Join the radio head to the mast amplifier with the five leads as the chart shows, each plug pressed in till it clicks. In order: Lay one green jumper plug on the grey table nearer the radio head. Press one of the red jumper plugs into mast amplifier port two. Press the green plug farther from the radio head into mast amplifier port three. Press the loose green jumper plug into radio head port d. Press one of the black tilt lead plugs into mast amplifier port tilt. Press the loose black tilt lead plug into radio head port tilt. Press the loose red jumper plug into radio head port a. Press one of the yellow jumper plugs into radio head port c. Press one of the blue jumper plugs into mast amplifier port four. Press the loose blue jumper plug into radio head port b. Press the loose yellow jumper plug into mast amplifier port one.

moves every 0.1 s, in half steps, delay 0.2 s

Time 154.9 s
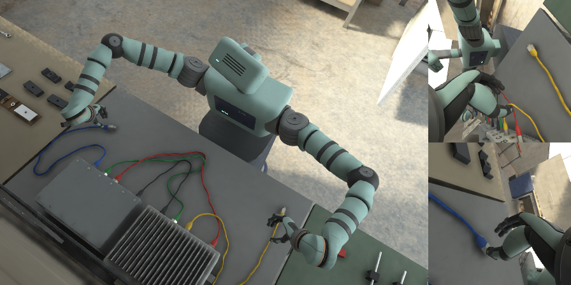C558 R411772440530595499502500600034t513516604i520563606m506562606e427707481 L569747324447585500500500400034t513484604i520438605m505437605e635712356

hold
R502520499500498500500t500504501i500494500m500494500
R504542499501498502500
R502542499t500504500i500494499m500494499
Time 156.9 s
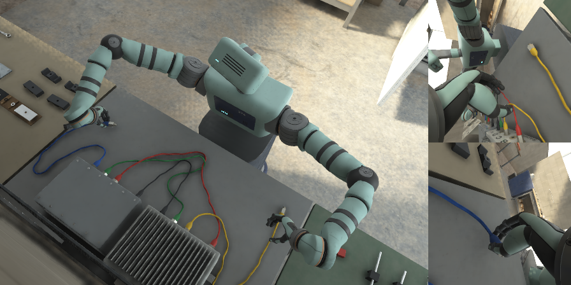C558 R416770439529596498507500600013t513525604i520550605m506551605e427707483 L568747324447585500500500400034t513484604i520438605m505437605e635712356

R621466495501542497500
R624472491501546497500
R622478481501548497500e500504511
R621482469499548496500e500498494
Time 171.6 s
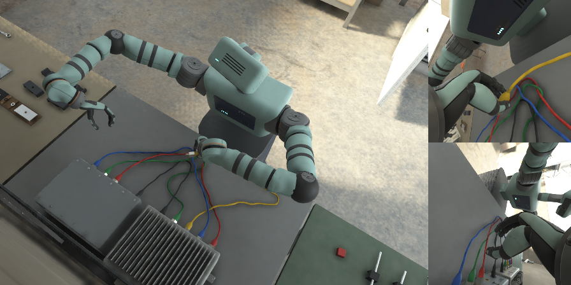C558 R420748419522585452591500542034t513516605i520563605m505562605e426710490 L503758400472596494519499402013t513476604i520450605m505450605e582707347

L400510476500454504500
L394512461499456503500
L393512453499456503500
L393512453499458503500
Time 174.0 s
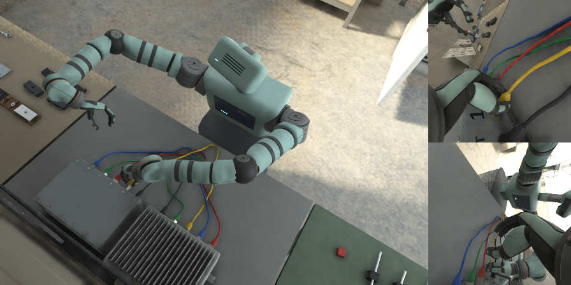C558 R420748419522585452591500542034t513516605i520563605m505562605e426710490 L447773373485597479581500441014t513476604i520450606m506450605e543717364

Lt500482494i498510496m499509496
Lt499481493
hold
hold
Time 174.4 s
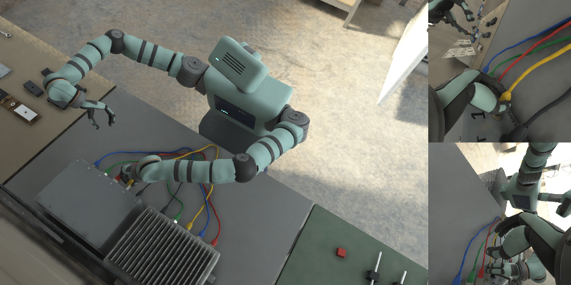C558 R420748419522585452591500542034t513516605i520563605m505562605e426710490 L447772373485597479581500441013t514476604i521450606m506450605e543718365

L506498498
L511498506
L513498512
L513496516t500484495i498508497m499508496
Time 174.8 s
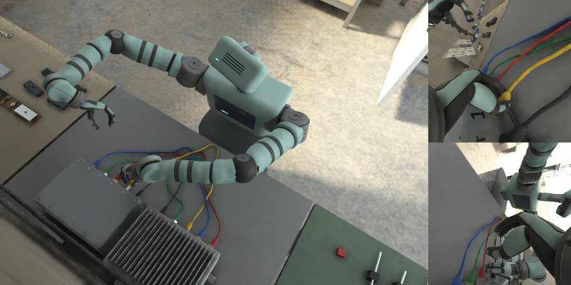C558 R419748419522585452591500542034t513516605i520563605m505562605e426710490 L447773373485597479581500442013t513476604i521450605m506450605e544717364

L510494515t500487496i498507497m499507497
L507494508
Li498507498
hold
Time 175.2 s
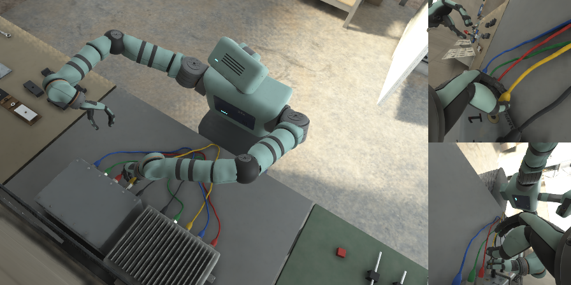C558 R420748419522585452591500542034t513516605i520563605m505562605e426710490 L449773376485596478581500442014t512476604i520450605m505450605e545715364

R504498499500502500500
R504500494500510500500
R504502488500520500500
R505508481502532499500
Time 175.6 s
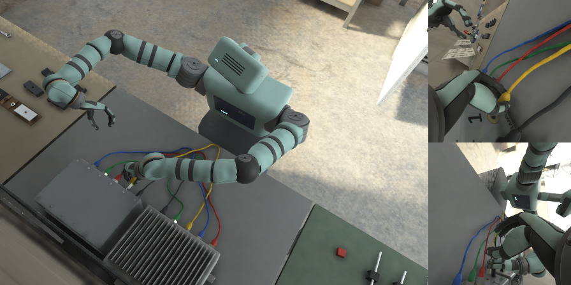C558 R420748418520585452592500539034t513516605i520563605m505562605e426711490 L449773376485597479581500442014t512476604i520450606m505450605e545716364

R507512474503540501500
R507514469501544502500
R506512467500544500500
R504512468502544499500
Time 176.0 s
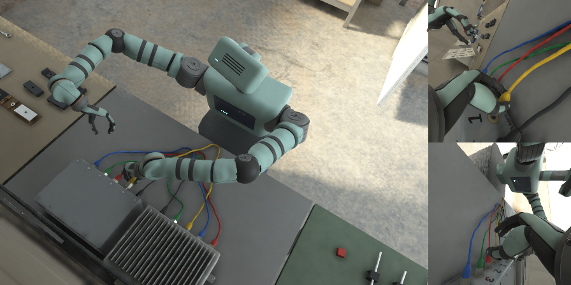C558 R420751412506586449599500512034t513516605i520563605m505562605e427712494 L449773376485597479581500442014t512476604i520450606m505450605e545716364

R504514468502544499500
R507514469500544500500
R507514469501544502500
R506512467501544502500
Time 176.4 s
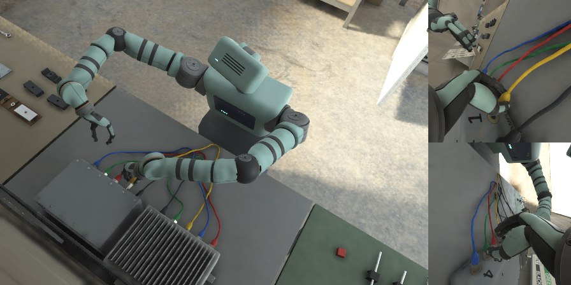C558 R420755405490587451598499478034t513516605i520563605m505562605e427712497 L449773376485597479581500442014t512476604i520450606m505450605e545716364

R504512468500544500500
R504512468502544499500
R505512470502540499500
R504508479500530500500
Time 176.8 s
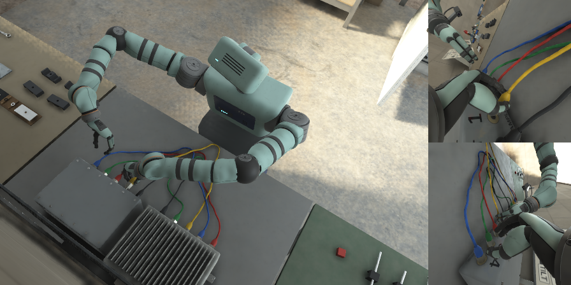C558 R420758399476587458587500450034t513516605i520563605m505562605e427712497 L449773376485597479581500442014t512476604i520450606m505450605e545716364

R504504488500518500500
R504500494500508500500
hold
hold
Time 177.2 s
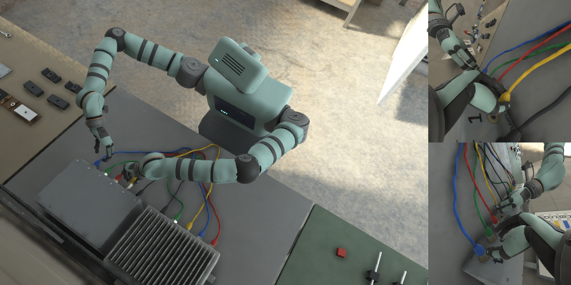C558 R420761394469588464575500434034t513516605i520563605m505562605e427712495 L449773376485597479581500442014t512476604i520450606m505450605e545716364

L506494500
L507490497
L504490494
L499494492
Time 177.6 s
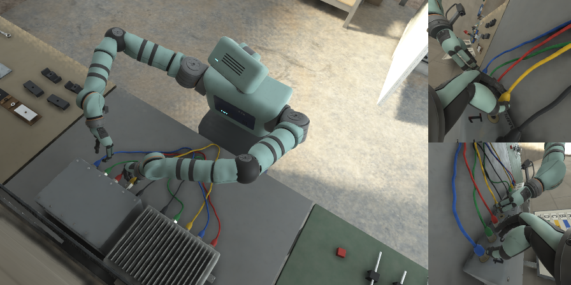C558 R420761394469588464575500434034t513516605i520563605m505562605e427712495 L449772375485597479581500442014t512476604i520450606m505450605e545715363

L497498493
L497498493
L497496493
L496496491
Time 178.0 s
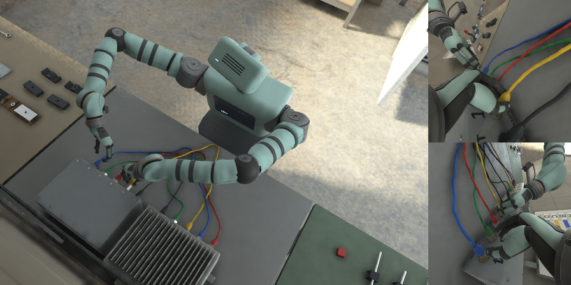C558 R420761394469588464575500434034t513516605i520563605m505562605e427712495 L448772374485597479581500442014t512476604i520450606m505450605e545716364

L500496494t500486496i499508497
Lt500484496i499509497m500508497
Lt500482494i499510496m500509496
Lt500481494
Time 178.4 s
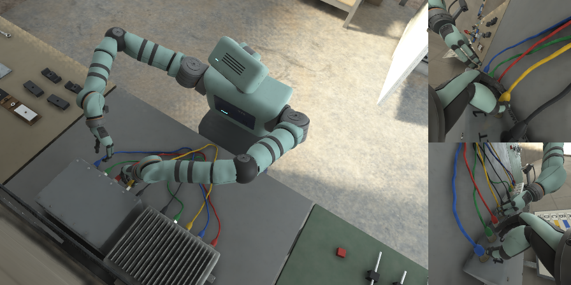C558 R420761395469588464575500434034t513516605i520563605m505562605e427712495 L447772373485597479581500442014t512476604i520450605m505450605e544717364

hold
hold
L502496495t502470487i496515494m499514493
L502496488501506502500t505458475i495521489m498521487
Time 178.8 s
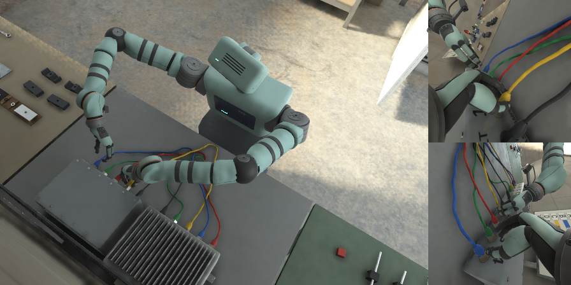C558 R420761394469588464575500434034t513516605i520563605m505562605e427712495 L447772372485597479581500442013t512476604i521451605m505450605e544717364

L501496480500516500500t506458475i495522489
L498498473498522501500t506458475i495524488m498522487
L494498468499518503500t505459475
L493500466498510501500t504459474
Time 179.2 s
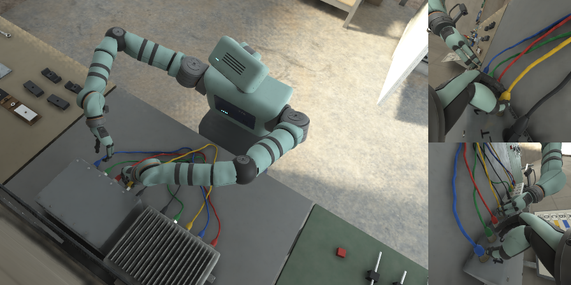C558 R420760395469588464575500434034t513516605i520563605m505562605e427712495 L447771371484597481576500435012t514474604i520449606m506450605e543719364

L492502469
hold
L499502481499496503500
L505502491499490503500
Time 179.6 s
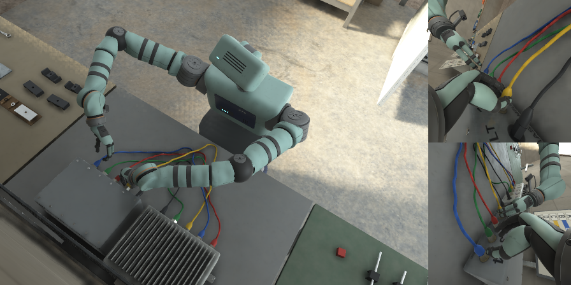C558 R420760395469588464575500434034t513516605i520563605m505562605e427712495 L446771369482597482571500429011t521471603i521447607m506449606e541723366

L509502501498480501500
L509500507497474499500
L509500507500482500500t501462476m498525486
hold
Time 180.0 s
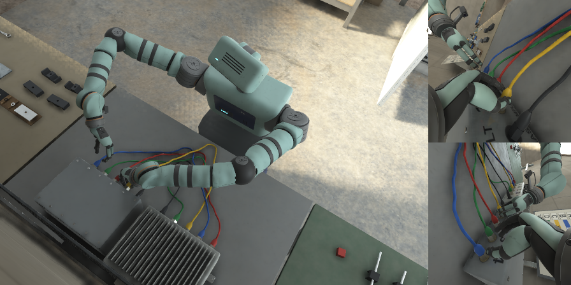C558 R420761394469588464575500434034t513516605i520563605m505562605e426712495 L447772370484597480578500438012t518471603i521447607m505448606e543719364

hold
L508498499499504498500t503461474m498525485
L507498495500510500500
hold
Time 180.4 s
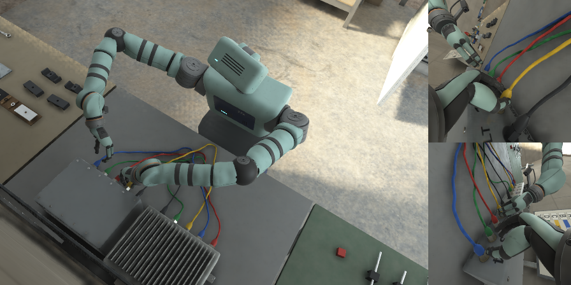C558 R420761394469588464575500434034t513516605i520563605m505562605e427712495 L447771370484596479579500439012t517472603i521447606m506448606e544719364

L505498496
L505498496
L505498496500500500500t504461474
hold
hold
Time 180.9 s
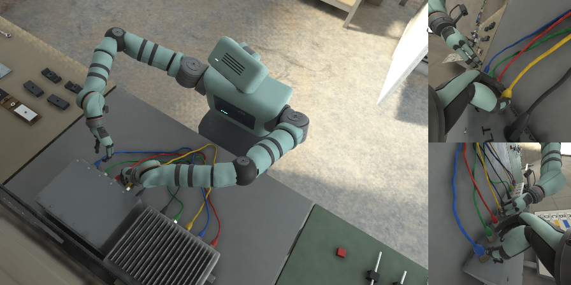C558 R420761394469588464575500434034t513516605i520563605m505562605e427712495 L447771370483596480577501436012t518472603i521447606m505448606e544720363

L505500491500502500500
L504500490500506500500
L504500490
hold
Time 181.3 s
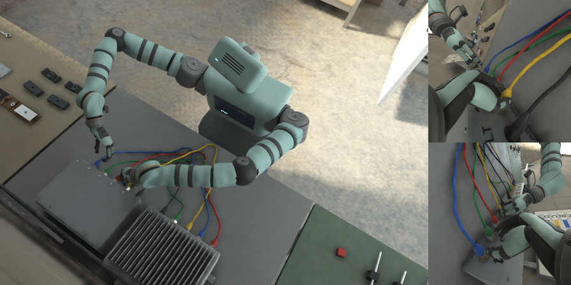C558 R420761395469588464575500434034t513516605i520563605m505562605e427712495 L447771370482596481575501434012t519472603i521447607m505448606e543721364

hold
L505500485499502498500
L504500483499504498500
L504502483
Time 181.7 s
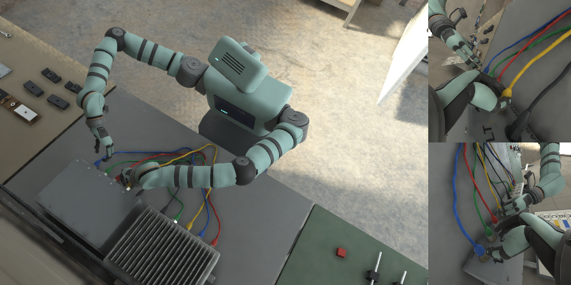C558 R420761395469588464575500434034t513516605i520563605m505562605e427712495 L447771370482596481574501433011t519471603i521447607m505448606e543721364

hold
hold
Lt503462475i494528486
L501502482498498501500t500462476
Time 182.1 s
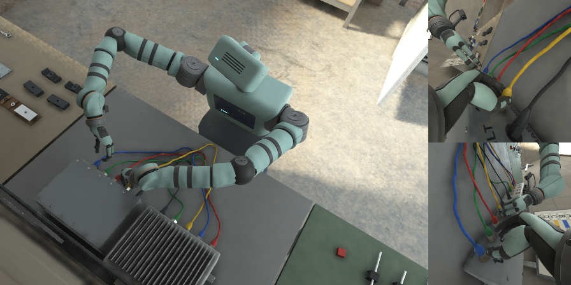C558 R420761395469588464575500434034t513516605i520563605m505562605e427712495 L447771369482597482572500431011t520471603i521446607m505448606e542722364

L501502480498500501500
L500502478500500500500
hold
L501502480498498501500
hold
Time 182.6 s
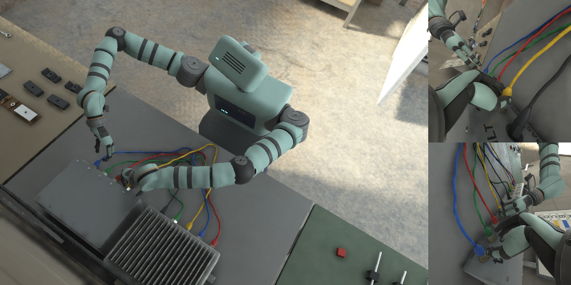C558 R420760395469588464575500434034t513516605i520563605m505562605e427712495 L447771369482597483571501429011t521471603i522446607m506448606e541723365

hold
L500504478
L501504476
hold
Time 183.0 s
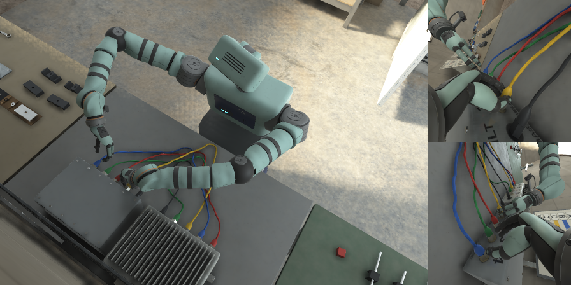C558 R420760395469588464575500434034t513516605i520563605m505562605e427712494 L447771369481597483570501429011t521470603i522446607m506448606e541723365

hold
L498504475
L498504473
hold
hold
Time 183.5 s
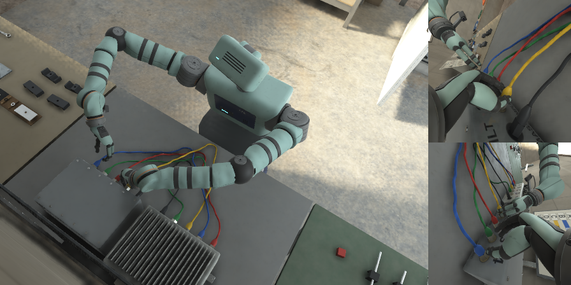C558 R420760395469588464575500434034t513516605i520563605m505562605e427712494 L447771369481597483570501429011t521470603i522445607m506447606e541724365

L499504477
hold
hold
L506502483
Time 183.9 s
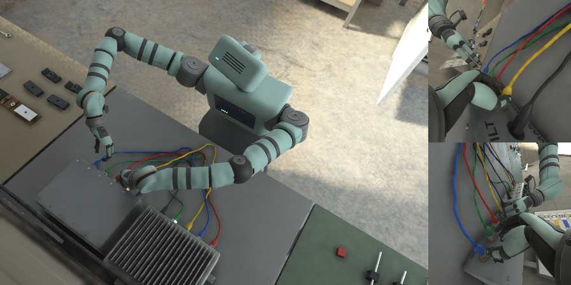C558 R420761395469588464575500434034t513516605i520563605m505562605e426712494 L446772368481597483570501429011t522469602i522444607m506447606e541724365

L507502486
L510500492498492501500
L510500498498490501500
L510500498499492498500
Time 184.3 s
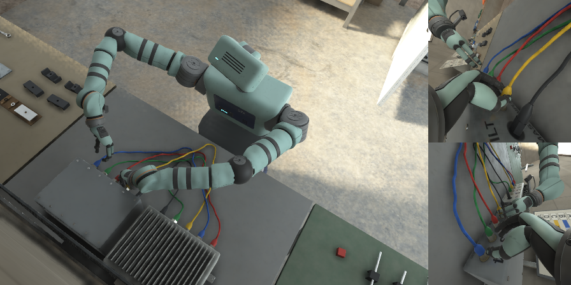C558 R420761395469588464575500434034t513516605i520563605m505562605e427712494 L446772368481597482571501429011t521469603i522444607m505447606e542723364

hold
hold
hold
R516488502500496500500 L509498496t500471485i495523491m499521490
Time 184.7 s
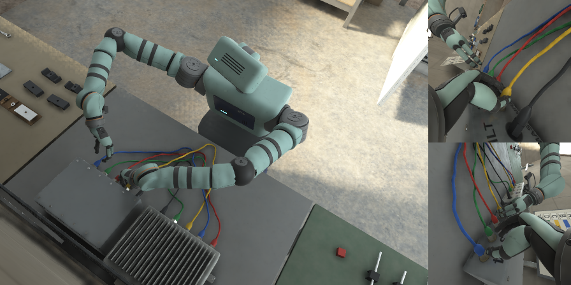C558 R420761394469588464575500434034t513516605i520563605m505562605e427712495 L446772369482596481574500432011t520469603i521445607m505447606e543721364

R527478509500490500500 Lt500489496i498508498m500508497
R540466514502484499500 L509496494t500501500i501500500m500499500
R549460515502480499500 L507496495i503499500
R553458515502478499500 L507494497t500502500i501499500m500500499
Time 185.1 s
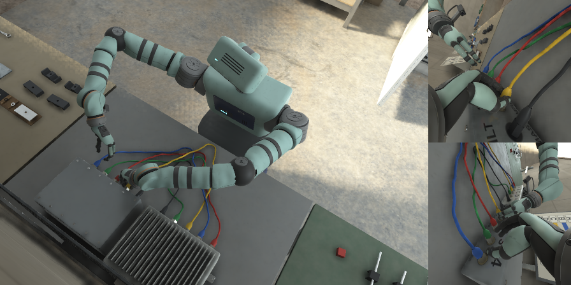C558 R423758396471588462579500438034t513516605i520563605m505562605e427711497 L446772369482596481574500432013t520470603i518444607m505446606e543721364

R554458517504478499500 L506492500500500500500t500503500i501499499m500500499
R553460520504478499500 L508480503t499506501i500497499m500497499
R552458518504478499500 L514466507t496512501i500494498m500492499
R552460516504478499500 L535444507t495511501i499496498m500493499
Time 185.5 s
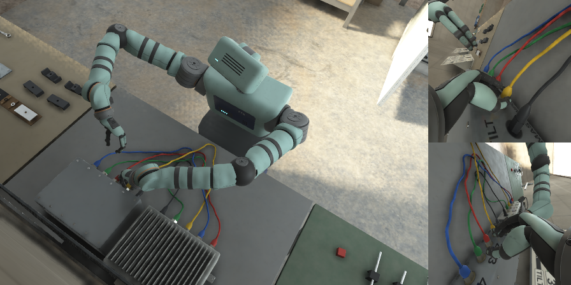C558 R433750399477589460587500450034t513516605i520563605m505562605e428710498 L447771368482597481574500433018t520471603i521440607m505442606e543721364

R547462516501480497500 L560430500499500503500t495507500i499499499m500497499
R538470513501486497500 L587442487497502503500t497503500m500501500
R525482507502490499500 L608462474495504504500
R512490502 L618472466495504504500t499501500i500501500
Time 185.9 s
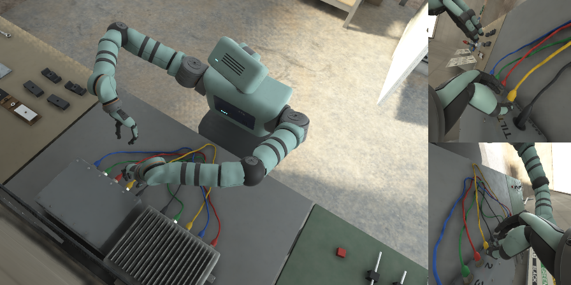C558 R445741403485590458594500466034t513516605i520563605m505562605e429708499 L456759368481596480574500432034t515483604i520436605m505436605e556710357

L619474463497502503500
L619474463496502501500
L619476463496504501500
L619476463497504503500
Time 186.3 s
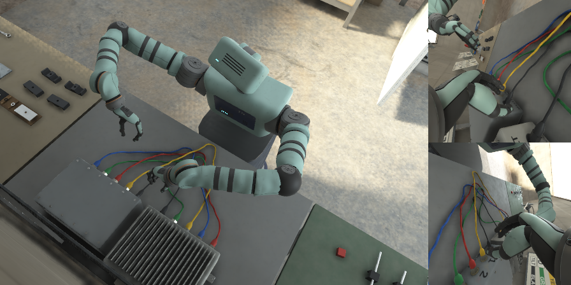C558 R447740403486590458595500469034t513516605i520563605m505562605e429708499 L478753362477595477572501431034t514484604i520437605m505437605e576705350

L619474463497502503500
L619476463496502501500
L619476463496502501500
L620476465496504501500
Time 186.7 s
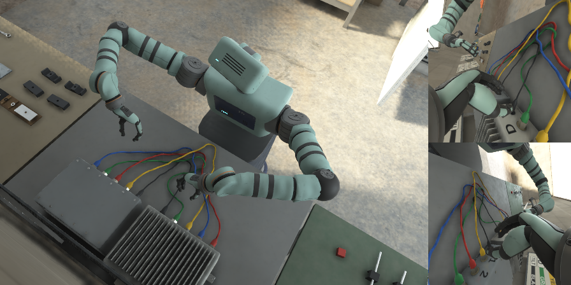C558 R447740404487590458595500469034t513516605i520563605m505562605e429708499 L506747353473593474571501429034t513484604i520437605m505437605e609705348

L617474464495504504500
L613476465495502504500
L604478469496502501500
L579484477498502501500
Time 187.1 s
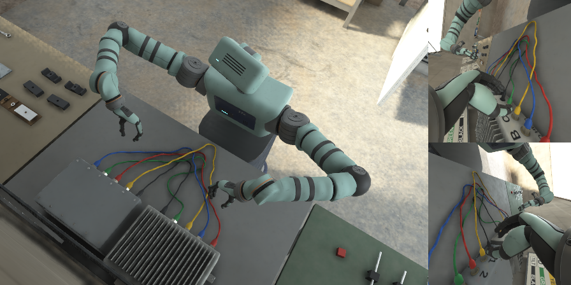C558 R447740403487590458595500469034t513516605i520563605m505562605e429708499 L529743346470591472569501428034t513484604i520437605m505437605e628707354

R501498502 L550488484
L525494492
hold
hold
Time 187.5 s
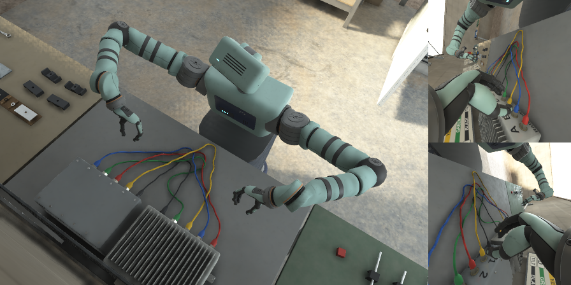C558 R447740404486590458595500469034t513516605i520563605m505562605e429708499 L546740341468590470569501427034t513484604i520437605m505437605e641709362

hold
hold
hold
hold
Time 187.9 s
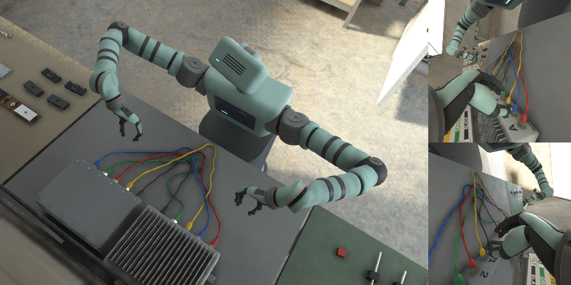C558 R447740403486590458595500469034t513516605i520563605m505562605e429708499 L547740340468590470569500427034t513484604i520437605m505437605e641709362

hold
hold
hold
hold
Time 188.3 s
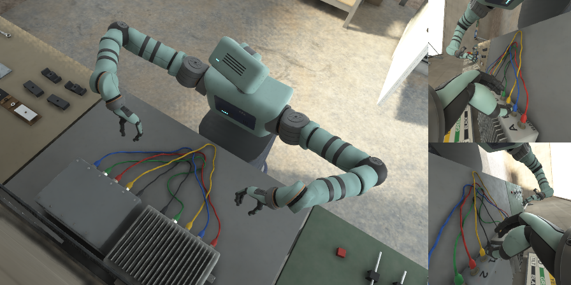C558 R447740403486590458595500469034t513516605i520563605m505562605e429708499 L547740340468590470569500427034t513484604i520437605m505437605e641709362

done
